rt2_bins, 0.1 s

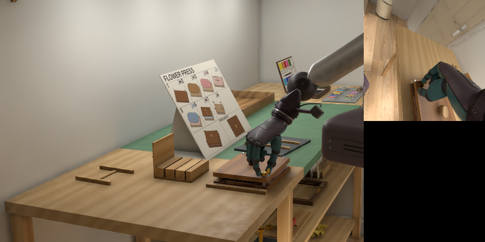R 404 17 57, 9 -2 -100, 30 95 1, 5, tips 15 33 124, 16 61 126, 6 43 74, -10 40 66, -22 39 60. Base. Camera -477 1111 505, 72 -66 -22, -68 -73 -4

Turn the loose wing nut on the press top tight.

0 128 128 129 144 149 94 241 128 127 128 128 128 127 128 128 128 128 128 128 128 128 128 128 128 128
